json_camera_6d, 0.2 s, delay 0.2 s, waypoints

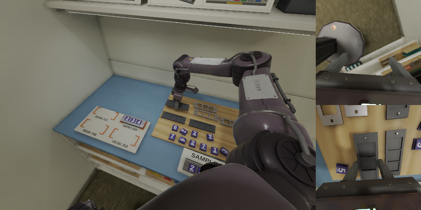R 127 -6 814, -1 69 72, -36 67 -65, 51. L -207 420 444, -12 69 72, -62 -61 49, 110. Base. Head -34 46. Camera 641, 0 -69 -72
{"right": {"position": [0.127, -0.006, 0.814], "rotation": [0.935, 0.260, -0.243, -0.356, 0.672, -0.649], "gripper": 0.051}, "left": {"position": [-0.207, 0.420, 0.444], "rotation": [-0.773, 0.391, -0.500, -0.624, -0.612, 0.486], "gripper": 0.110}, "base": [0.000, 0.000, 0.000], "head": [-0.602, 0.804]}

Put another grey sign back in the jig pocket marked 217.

{"right": {"position": [0.126, -0.011, 0.810], "rotation": [0.932, 0.261, -0.253, -0.363, 0.670, -0.647], "gripper": 0.042}, "left": {"position": [-0.207, 0.420, 0.444], "rotation": [-0.767, 0.394, -0.507, -0.631, -0.610, 0.480], "gripper": 0.110}, "base": [0.000, 0.000, 0.000], "head": [-0.602, 0.804]}
